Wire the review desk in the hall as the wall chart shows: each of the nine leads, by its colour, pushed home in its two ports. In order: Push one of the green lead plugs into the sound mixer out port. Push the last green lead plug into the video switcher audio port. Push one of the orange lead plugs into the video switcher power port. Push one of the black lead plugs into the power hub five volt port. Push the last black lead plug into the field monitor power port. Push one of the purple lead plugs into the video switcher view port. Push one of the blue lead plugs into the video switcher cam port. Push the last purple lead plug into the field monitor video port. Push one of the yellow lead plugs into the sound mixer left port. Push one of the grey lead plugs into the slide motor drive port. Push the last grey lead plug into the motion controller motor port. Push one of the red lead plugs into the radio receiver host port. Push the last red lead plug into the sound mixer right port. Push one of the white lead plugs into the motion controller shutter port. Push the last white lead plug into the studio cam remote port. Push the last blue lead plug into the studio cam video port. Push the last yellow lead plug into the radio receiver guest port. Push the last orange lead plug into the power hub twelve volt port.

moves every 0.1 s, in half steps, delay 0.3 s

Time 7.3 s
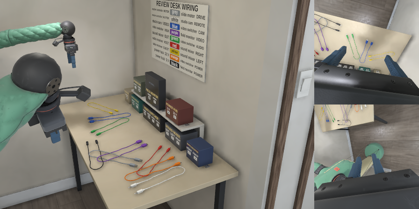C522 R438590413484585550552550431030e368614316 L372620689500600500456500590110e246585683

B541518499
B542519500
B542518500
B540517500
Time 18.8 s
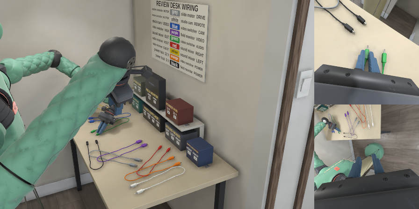C522 R470590451485585550551550431030e400614355 L407721657455571446423499564011e329617722

L502466501501494498500
L512438495503484497500
L523414492505472495500e469464508
L537394487510456494500e458452510
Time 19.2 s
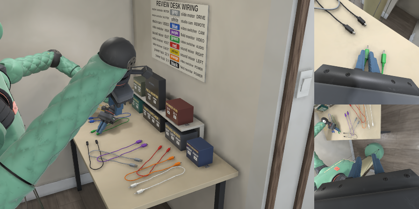C522 R470590451484585550551550431030e400614355 L407719657455571445422499563011e328617723

Re506492502 L547384486512444493500e455450507
L554380485514438493500e457450505
L556378486516436496500e464448503
L555376488517436498500e480444499
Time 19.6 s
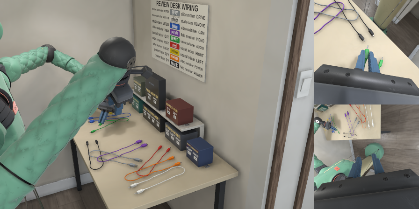C522 R470589451485585550551550431030e400614355 L414699655473576441408499540011e320609724

L555380488516434500500e491436495
L559390487516434502500e508434492
L568400485514434504500e530432487
L582426478510434503500e561436481
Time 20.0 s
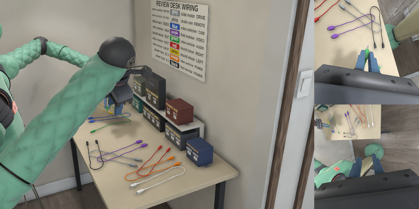C522 R470589451485585550551550431030e399613355 L427673652503584446400499493011e311597725

L596452472506434502500e586434473
L610484469502434501500e606440466
L614508468499434498500e616452461
L600532473498438493500e608466460
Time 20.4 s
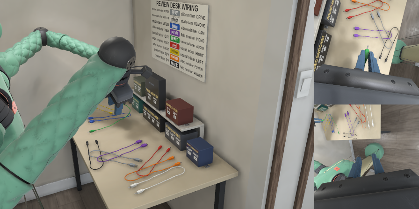C522 R470589451485585550551550431030e400613355 L444654647525589461416500445011e316582722

L583550477496442491500e599486464
L567562481495446488500e584532479
L552572483496450484500e570580494
L545580485496450482500e565596497
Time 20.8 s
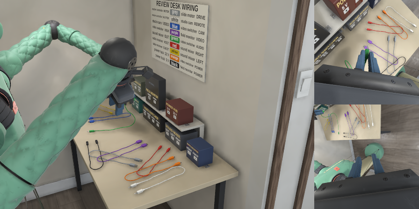C522 R470590451484585550551550431030e400613355 L467658641542588476451500413011e337570715

L545586485498446483500
L548588484500446484500
L552594483501444482500e595606461
L560596491503444480500e595608453
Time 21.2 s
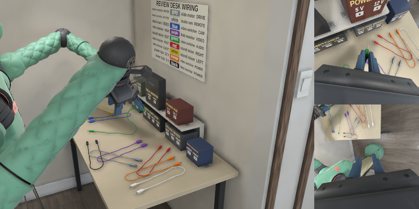C522 R470589451485585550551550431030e400613355 L480673637557582493488500401011e352582713

Re511500505 L563594498505450483500e596604443
L561588506506460487500e589580439
L549574511505472491500e570552446
L532564513503486497500e545544462
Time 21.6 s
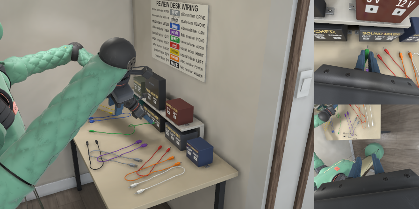C522 R470590451484585550551550431030e400614355 L493694634565574519529499404011e370602706

L518548511502494499500e530540473
L508532508e519526482
L502520507e514518487
Le508512492
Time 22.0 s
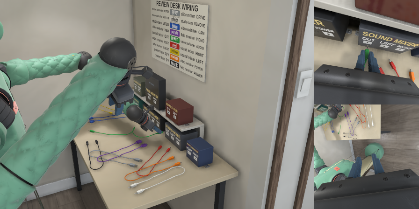C522 R470590451484585550551550431030e400614355 L504709636564570532545500411011e383614696

hold
hold
hold
hold
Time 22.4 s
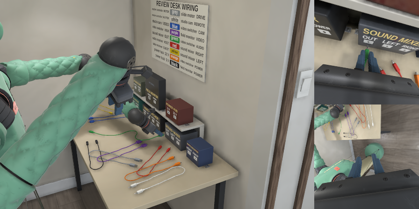C522 R470590451485585550551550431030e400614355 L505713637564570532545500411011e385618695

hold
L497496503
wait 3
L501498502
L511498505
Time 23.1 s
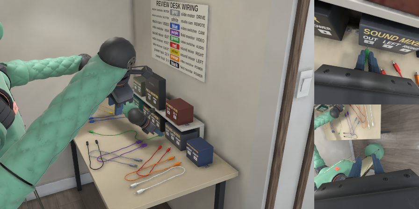C522 R470590451484585550551550431030e400614355 L505712637564570532545500411011e385618695

L518496509
L524496512
L522496512
L518498511
hold
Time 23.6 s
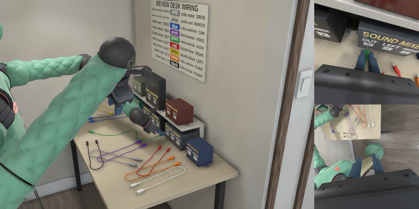C522 R470590451485585550551550431030e400614355 L507713638564570533545500411011e386618694

L509498506
hold
L510498509
L509498506
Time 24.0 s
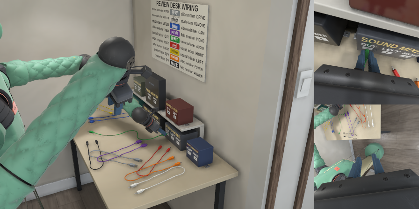C522 R469589451485585550552550431030e400614355 L510712639563571532545500411011e386618693

L507498506
L509498506
hold
hold
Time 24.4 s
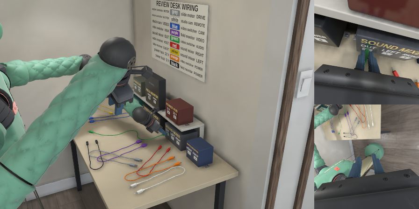C522 R470590451484585550551550431030e400614355 L511712639563570532545500411011e387618693

L499498502501500498500
L499498502501500498514
hold
hold
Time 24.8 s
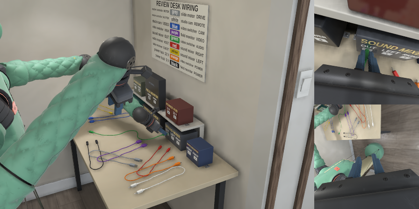C522 R470590451485585550551550431030e400614355 L511712639563571532545500411011e387618693

hold
hold
hold
L496496501
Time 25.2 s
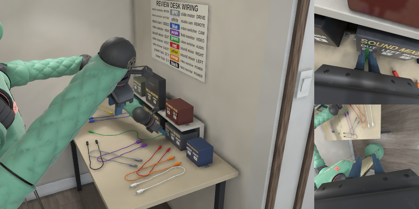C522 R470590451484585550551550431030e400614355 L511712639563570532545500411011e387618693

L486486496
L474474489
L455456482500506500500e483476516
L438444477498516501500e470458527
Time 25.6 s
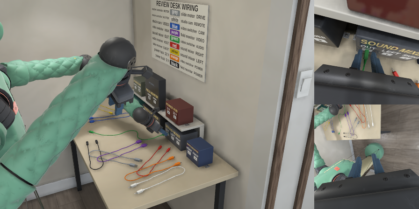C522 R470590451484585550551550431030e400614355 L511713640563570532545500411025e387619693

L426438476496530507500
L419438478497544512500
L423452488498560514500e430428546
L436472498498570516500e445418529
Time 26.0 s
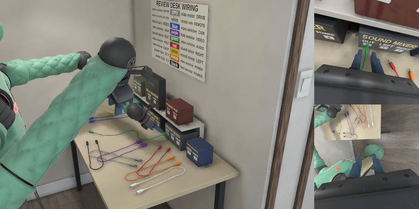C522 R470590451484585550551550431030e400615355 L502704636565571528540500408025e381613698

L453486504498566516500e468418510
L466496510500558515500e489418495
L472498511501554511500e505412483
L473498509502548509500e512418476
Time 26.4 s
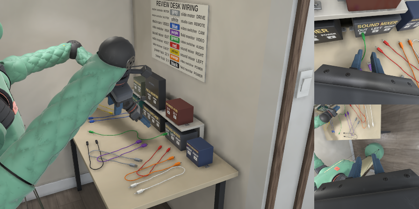C522 R469589451485585550551550431030e400614355 L486695632563577500499501400025e366597708

L473496509502540507500e508452484
L473496509504538507500e490508508
L471498509502540507500e471562530
L461500508503548505500e453600543
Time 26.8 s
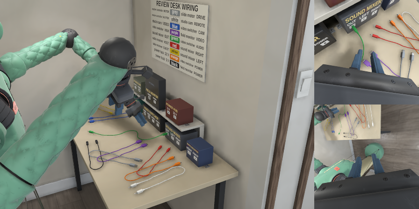C522 R470590451484585550551550431030e400614355 L480695634552582477460500408025e363580706

L454500509505554505500e450614540
L447500511505560505500e454608531
L442498509505568503500
L437498510506576502500
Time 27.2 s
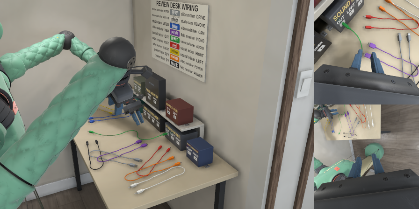C522 R470590451485585550551550431030e400614355 L475694636541585467437500422025e355588712

L437498512504578501500
L436498514502578501500e504518499
L433498517502580501500
L433498519499578502500
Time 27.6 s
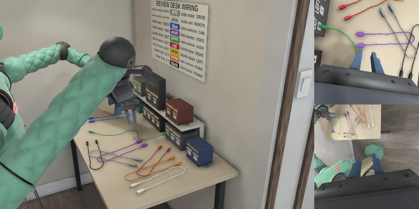C522 R470589451485585550551550431030e400615355 L461695638515588455405500468025e346604717

L433502519497578503500
L435498520495578503500e520508495
L434498522495580505500e523500492
L436498522494578507500e528498489
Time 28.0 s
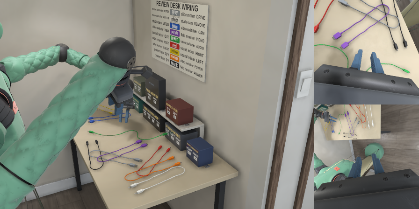C522 R470590451484585550551550431030e400614355 L447695641488588455404500526025e345607718

L436498524494580509500e530500489
Re508496502 L436500524495578511500e537486485
L437506527498578514500e542482482
L438514529500578516500e542488482
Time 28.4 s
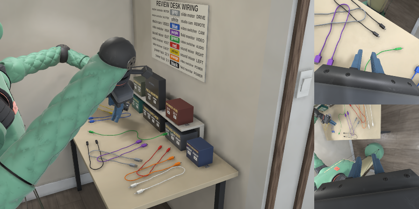C522 R470590451484585550551550431030e400614355 L433694646461585466435501576025e346608717

L440526530500578516500e540498484
Re508492502 L445536529502574517500e541504484
L450540526505566514500e538508483
Re513504506 L461536521506554510500e532510482
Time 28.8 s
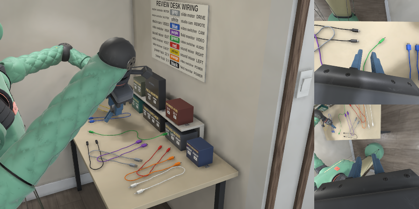C522 R470590451484585550551550431030e400614355 L420696651440580492488500599025e351605715

L477520517506536508500
L485516510505522505500
hold
hold
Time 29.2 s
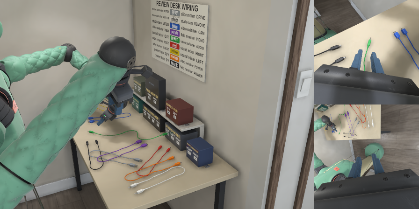C522 R470589451485585550552550431030e400614355 L409704656436573525537501593025e357605713

hold
hold
hold
hold
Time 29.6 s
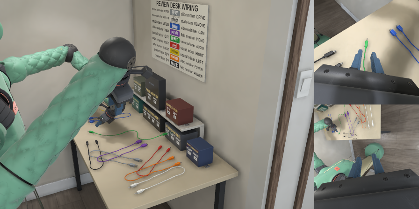C522 R470590451485585550551550431030e400614355 L408706658437570532545500589025e358606712

hold
L496498499
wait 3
L488508507
L474518514
L453532523
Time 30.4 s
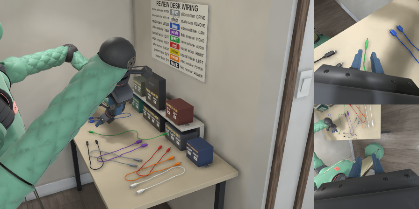C522 R470590451484585550551550431030e400614355 L408706657437571532545500589025e358606712

L440542530498498499500
L447544529
L459538520500498500500
L477526510
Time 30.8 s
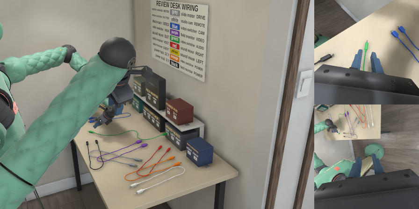C522 R470590451484585550551550431030e400614355 L402710660437570532545500589025e354608714

L491516504501500498486
L498510501
L498510501
hold
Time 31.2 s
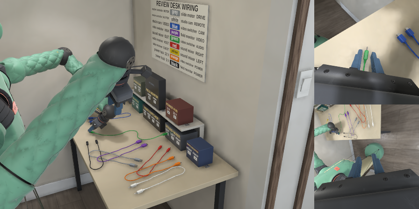C522 R470589451485585550551550431030e400614355 L394719665436571531544500590025e348612717

L496502501
L496500501500500500494
L496500501500500500494
L496500501500500500494
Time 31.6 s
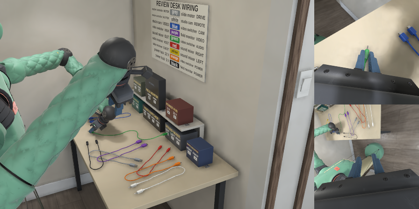C522 R470590451484585550551550431030e400614355 L394721665437571531544500590012e348613717

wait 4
L498486499500496500500e507494498
L500472500498492499500e500486500
L504452499497482497500e488478505
L509436496498468493500
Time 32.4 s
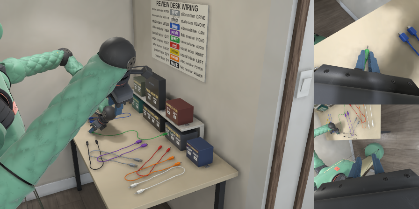C522 R470590451484585550551550431030e400614355 L394721665437571531544500590011e348613717

L518426494498448491500
L528422495499434489500
L530428496499428487500e455480513
L535426495500424485500e449476513
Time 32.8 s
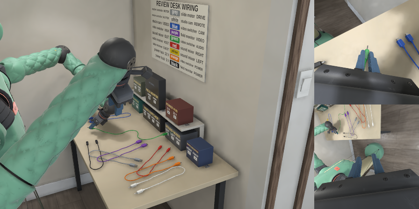C522 R470590451484585550551550431030e400615355 L395712664435573521531500595011e343609719

L536426495502424486500e449480511
L536430497504424486500e443486512
L542424499507422488500e448480509
L539428500507424489500e453480506
